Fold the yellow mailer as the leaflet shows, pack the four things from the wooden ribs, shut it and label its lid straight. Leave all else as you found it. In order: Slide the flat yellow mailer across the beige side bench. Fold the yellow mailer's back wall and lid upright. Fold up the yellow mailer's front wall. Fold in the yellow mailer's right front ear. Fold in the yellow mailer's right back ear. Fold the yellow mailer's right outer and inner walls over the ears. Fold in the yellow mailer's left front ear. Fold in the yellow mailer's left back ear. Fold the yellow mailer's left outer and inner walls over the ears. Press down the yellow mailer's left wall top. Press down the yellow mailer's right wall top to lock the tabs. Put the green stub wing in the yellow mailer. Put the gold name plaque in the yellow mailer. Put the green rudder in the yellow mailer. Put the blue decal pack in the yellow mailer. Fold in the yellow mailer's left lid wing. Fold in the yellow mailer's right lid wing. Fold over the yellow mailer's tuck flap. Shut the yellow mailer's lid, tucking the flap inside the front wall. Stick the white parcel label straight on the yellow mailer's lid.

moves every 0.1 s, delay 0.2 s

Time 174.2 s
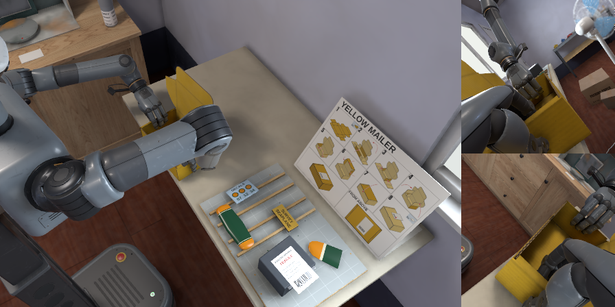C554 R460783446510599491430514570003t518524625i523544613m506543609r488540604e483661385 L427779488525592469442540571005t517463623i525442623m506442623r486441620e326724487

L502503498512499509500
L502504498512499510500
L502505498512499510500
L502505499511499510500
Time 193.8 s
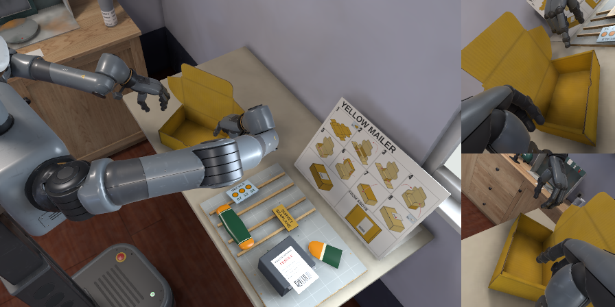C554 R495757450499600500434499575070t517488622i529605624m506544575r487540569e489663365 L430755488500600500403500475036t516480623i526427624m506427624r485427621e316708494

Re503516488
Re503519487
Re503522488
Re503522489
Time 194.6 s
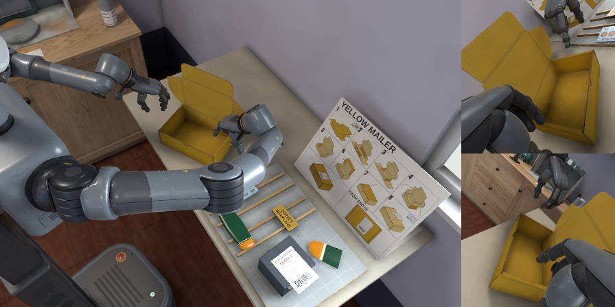C554 R495757450499600500434499575071t517487622i529605624m506544575r487540567e490675358 L430755488500600500403500475036t516480623i526427624m506427624r485427621e316708494

Re497524493
Re497523496
R500500500e496523497
Re494526496 L499500500
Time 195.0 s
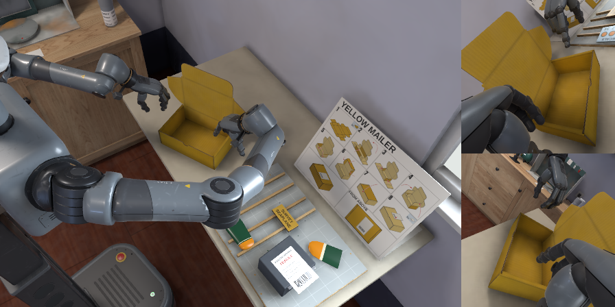C554 R495757450499600501434499575071t517487622i529605624m506544575r487540567e489685355 L430755488500600500403500475036t516480623i526427624m506427624r485427621e316708494

Re493526498
Re492526499
R500499500e491526500
Re490526502
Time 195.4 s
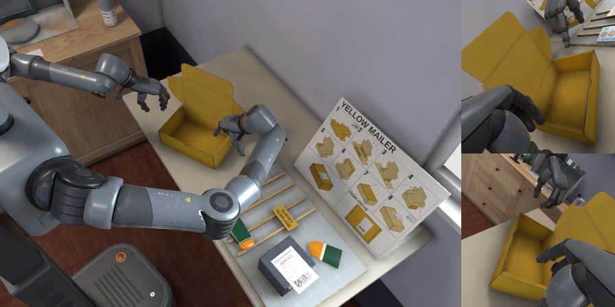C554 R495757450499600501434499575071t517487622i529605624m506544575r487540567e487696353 L430755488500600500403500475036t516480623i526427624m506427624r485427621e316708494

R500500500e489525504
Re487525505
R500500500500501499500e486525507
Re485525508
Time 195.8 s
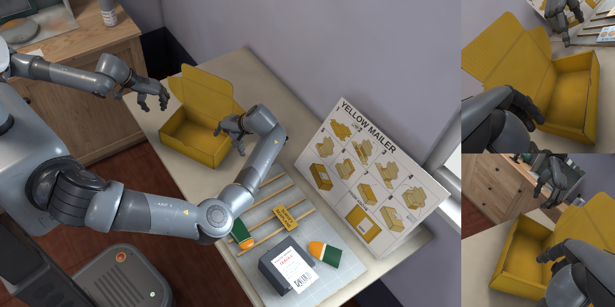C554 R495757450499600501434499575071t517487622i529605624m506544575r487540567e483708354 L430755488500600500403500475036t516480623i526427624m506427624r485427621e316708494

R500500500e484524511
Re483522513
R501500495499503500500t500512502i499495501e485519504 L495498504500502500500
R502501484499511500500i499490501e489516485 L485497513500504500500
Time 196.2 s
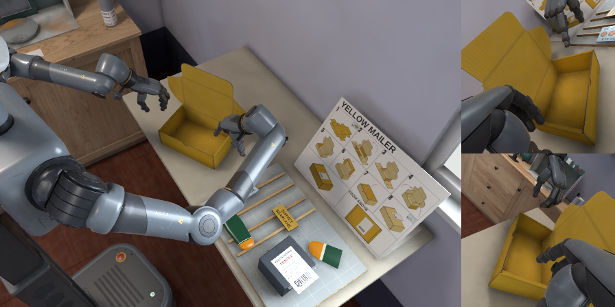C554 R495757450499600501435499576071t517487622i529605624m506544575r487540567e476719358 L430755488500600500403500475036t516480623i526427624m506427624r485427621e316708494

R503501476500517500500i499489501 L477495520501505500500
R503500473500519500500t500506500i499490499 L475493521501506500500
R504501472500519500500t500505500i499495500 L480494517500505500500
R504502473500519500500 L490497509
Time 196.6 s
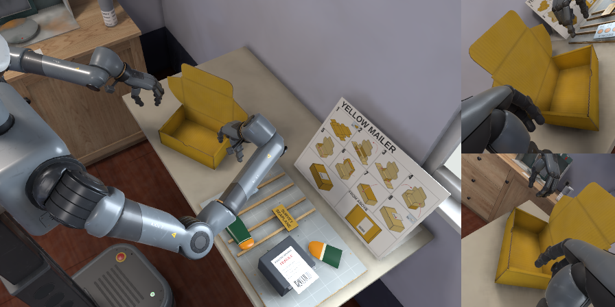C554 R496757443499600500450499586054t517499624i528594625m506544575r487540567e471726353 L423754494500600500402500481036t516480623i526427624m506427624r485427621e310702494

R504503474500519500500i500499500
R504502474500519500500
R504502473500519500500
R503501473500519500500e483504473
